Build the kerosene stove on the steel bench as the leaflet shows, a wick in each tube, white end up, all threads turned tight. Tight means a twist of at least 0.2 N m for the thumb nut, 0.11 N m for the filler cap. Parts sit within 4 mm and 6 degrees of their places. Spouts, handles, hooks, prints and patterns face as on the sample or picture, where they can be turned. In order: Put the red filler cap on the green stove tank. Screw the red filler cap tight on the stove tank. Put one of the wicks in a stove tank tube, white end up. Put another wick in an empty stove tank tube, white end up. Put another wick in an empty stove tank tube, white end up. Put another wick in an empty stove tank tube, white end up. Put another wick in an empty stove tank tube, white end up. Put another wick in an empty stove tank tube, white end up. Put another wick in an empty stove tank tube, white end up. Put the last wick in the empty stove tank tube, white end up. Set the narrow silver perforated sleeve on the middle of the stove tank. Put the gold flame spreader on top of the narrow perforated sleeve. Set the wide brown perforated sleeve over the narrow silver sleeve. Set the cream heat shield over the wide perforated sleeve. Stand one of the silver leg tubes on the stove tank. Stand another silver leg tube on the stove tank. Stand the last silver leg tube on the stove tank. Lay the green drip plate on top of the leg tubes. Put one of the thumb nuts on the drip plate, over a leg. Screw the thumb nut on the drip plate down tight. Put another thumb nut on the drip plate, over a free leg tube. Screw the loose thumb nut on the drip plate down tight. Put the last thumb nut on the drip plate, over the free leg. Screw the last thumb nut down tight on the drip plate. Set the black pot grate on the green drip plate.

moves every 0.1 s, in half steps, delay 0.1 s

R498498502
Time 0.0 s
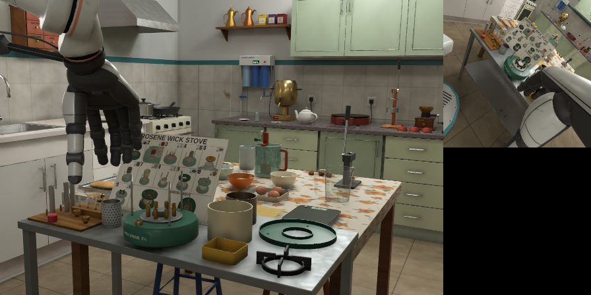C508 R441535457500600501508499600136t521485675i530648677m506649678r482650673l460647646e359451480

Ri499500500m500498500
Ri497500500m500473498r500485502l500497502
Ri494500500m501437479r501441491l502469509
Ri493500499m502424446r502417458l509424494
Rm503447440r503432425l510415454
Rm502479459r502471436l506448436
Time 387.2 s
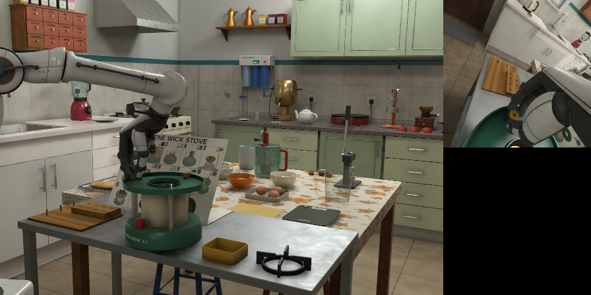C508 R436566586495600504433494574015t521547676i534583678m509583678r486561579l469560572e374494513

R510482540508500504500t500499500i500502500m500502500
R501490526506500504500t499501499i500502500m500503500
R488504497t500500499i500503500m500503500
R479504477t500493500i500508500m500509500r500499502l500499502
R473502471t503492501i499508500r500497509l501497507
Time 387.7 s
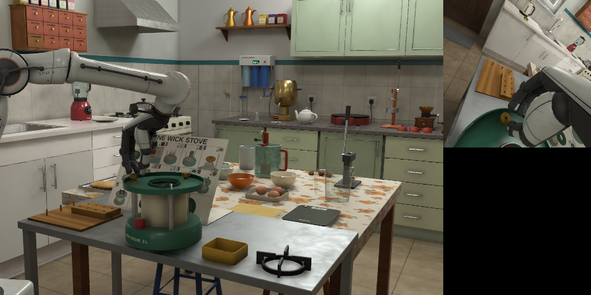C508 R436565589494599508433490574026t517541676i535588678m509588678r486561580l469559573e375494514

R465502480t506493501m500506500r500498506l501498505
R462500494t506498500r500496506l501498508
R464498512r500497505l501499506
R469498519t501502500l501499505
R475494513t499504500r500500503
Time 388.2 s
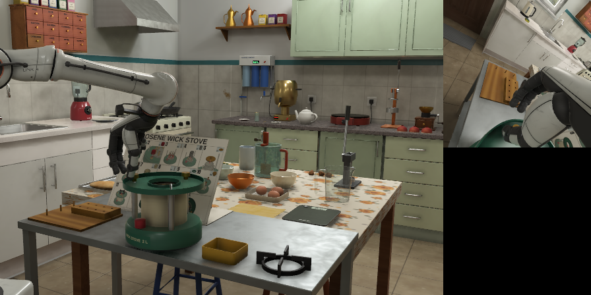C508 R428565588494599508434490574040t524532677i534594678m509594678r486555590l470556583e369492511

R482490497t498505499r500501502l500500501
R505490474t498504499r500501502
R532496461t498503500r500501502
R557500475
R562500505
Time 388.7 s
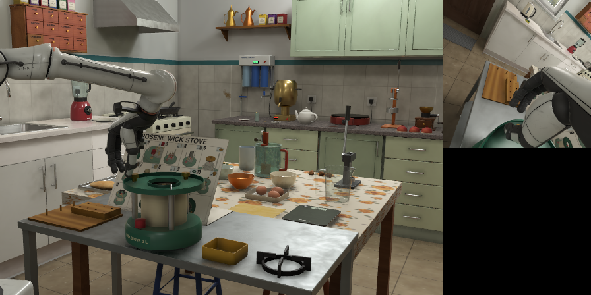C508 R430563584494599509434489574035t522538676i534594678m509594678r486557593l470556584e367492510

R544500538
R518502551
R497506530
R486508497
R479504475
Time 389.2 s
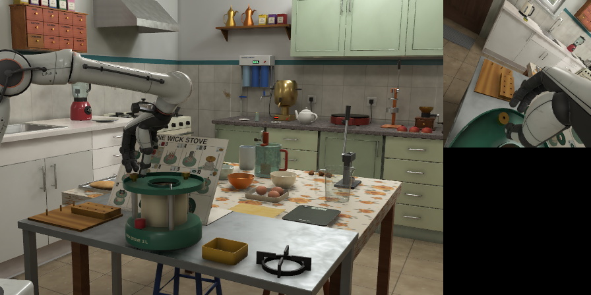C508 R437565590493599508433490574034t520539677i534594678m509594678r486557594l470556584e376494515

R475500471
R467500481t504501500
R462500496
R464500512t504505499
R469498521t502507499
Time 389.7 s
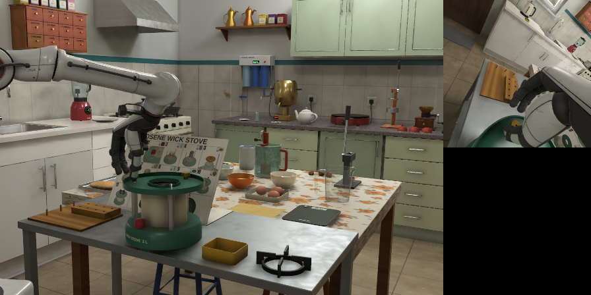C508 R429565587494599508434490574039t523534677i534594678m509594678r486557594l470556584e369492511

R473494515t500508499
R480490499t498507499
R505492476
R532496461t499499500
R555500476t499497500
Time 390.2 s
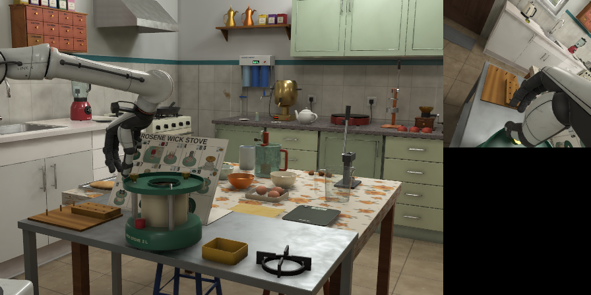C508 R429563584494599508434490574031t523541676i534594678m509594678r486557594l470556584e367492510

R562500505
R544500538
R518500553
R495504530
R486508497
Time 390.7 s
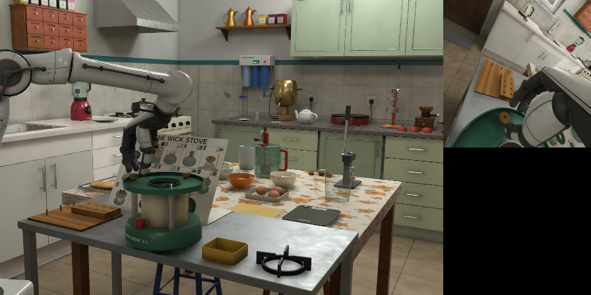C508 R438564591493599507433490574034t522539676i534594678m509594678r486557594l470556584e377495515

R479506475
R475500473
R467500481
R462500494t503503500
R462500512t503505500
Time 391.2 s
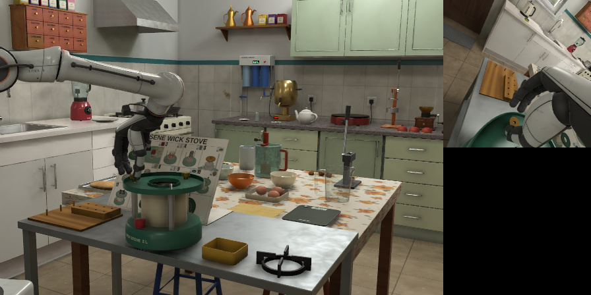C508 R431565586494599508434490574039t521534677i534594678m509594678r486557594l470556584e370492511

R467498521t502506500
R473494515t501508499
R480490501t498507499
R505490476
R532494461t498499500
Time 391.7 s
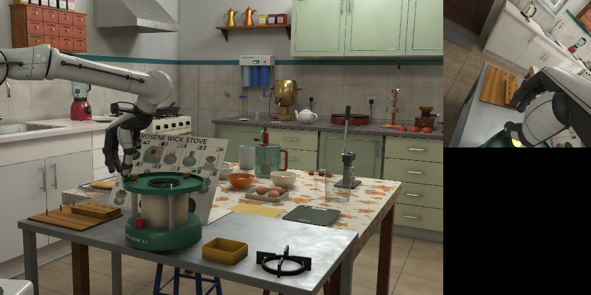C508 R426564587494599508433490574031t523542676i534594678m509594678r486557594l470556584e366492510

R555500476t499497500
R562502505
R546500538
R518500551
R495504530
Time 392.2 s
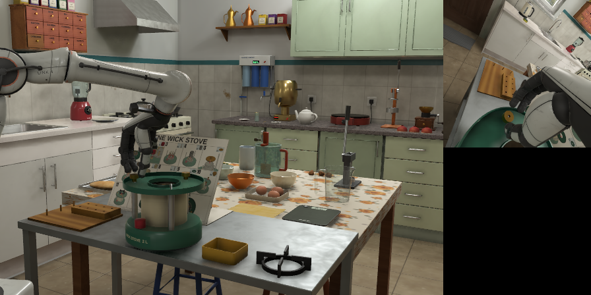C508 R438564590492599508434489574034t522539677i534594678m509594678r486557594l470556584e377495515

R486508497
R479506475
R475502473
R467500481
R462500494t504503500
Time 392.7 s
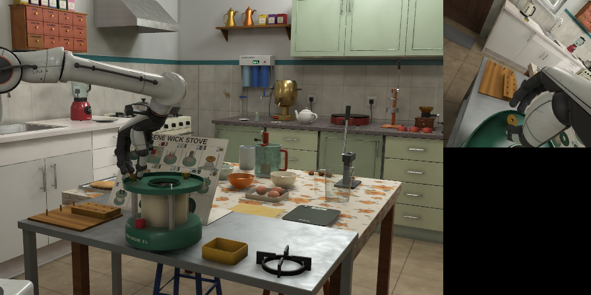C508 R433565586494599508434490574038t519535677i534594678m509594678r486557594l470556584e372493512

R462498512t504505500
R469498521
R473494515t500508499
R480490501
R505490478t498503499
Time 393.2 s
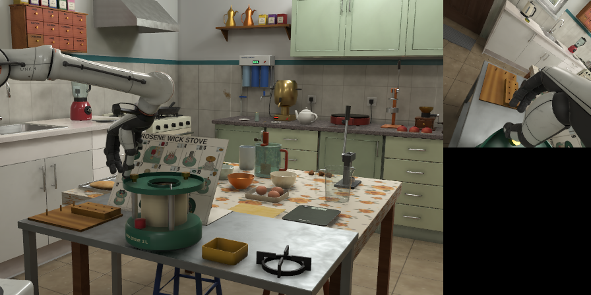C508 R426564589493599508434490574033t523540677i534594678m509594678r486557594l470556584e367492511

R532496465t498499500
R551502480496500496500t499497500
R554504506490500492500
R535504512
hold
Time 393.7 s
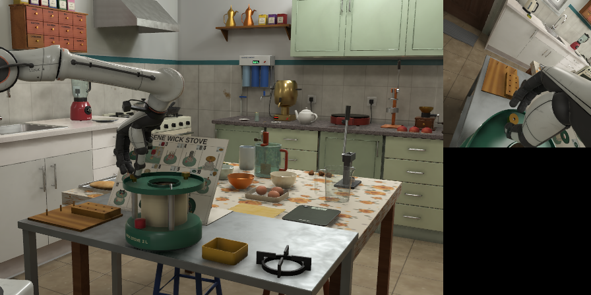C508 R436564585496600504433494574034t522539677i534594678m509594678r486557594l470556584e372493512

R500498498500500498500
R498498498
R500498504
R505496524504500504500
R508494540508500508500
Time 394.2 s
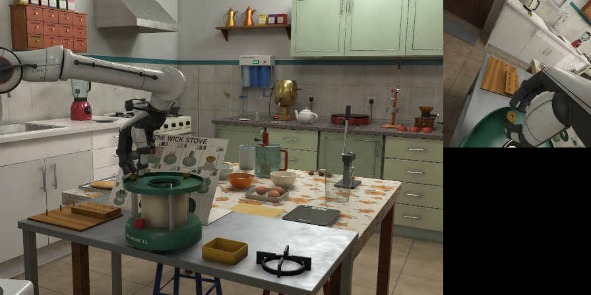C508 R437564588496600505433494574034t522539677i534594678m509594678r486557594l470556584e374494514

R501502522506500506500
R490506492
R479504475502500500500
R475500471
R467500481
